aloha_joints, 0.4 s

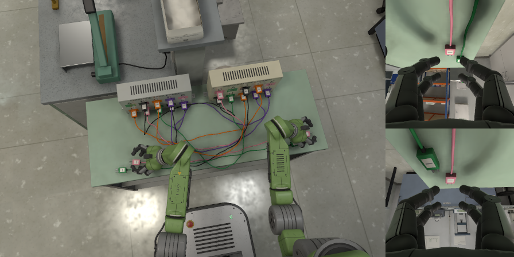R joints 7 -22 69 57 -8 -117 25, 468 -426 909, 0 -73 -68, 100 -1 0, 36, tips 18 -26 147, 18 26 147, -18 26 147, -18 -26 147. L joints -15 -31 78 55 -2 -127 40, 469 282 910, 13 72 -69, -98 17 0, 36, tips 19 26 146, 18 -26 146, -18 -26 147, -18 26 147. Torso joints 699. Base. Camera 280 91 2014, 25 -4 -97, -17 -99 0
[-0.261, -0.535, 1.363, 0.958, -0.044, -2.224, 0.695, 0.29, 0.019, 0.026, 0.146, 0.018, -0.026, 0.146, -0.018, -0.026, 0.147, -0.018, 0.026, 0.147, 0.116, -0.381, 1.207, 0.993, -0.132, -2.040, 0.430, 0.29, 0.018, -0.026, 0.147, 0.018, 0.026, 0.147, -0.018, 0.026, 0.147, -0.018, -0.026, 0.147, 0.699, 0.000, 0.000, 0.000]

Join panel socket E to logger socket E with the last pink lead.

[-0.236, -0.540, 1.317, 0.966, -0.095, -2.124, 0.633, 0.29, 0.019, 0.026, 0.146, 0.018, -0.026, 0.147, -0.018, -0.025, 0.146, -0.018, 0.026, 0.147, 0.130, -0.301, 1.157, 0.910, -0.133, -2.049, 0.512, 0.29, 0.018, -0.027, 0.147, 0.018, 0.026, 0.147, -0.018, 0.027, 0.147, -0.018, -0.026, 0.147, 0.698, 0.000, 0.000, 0.000]
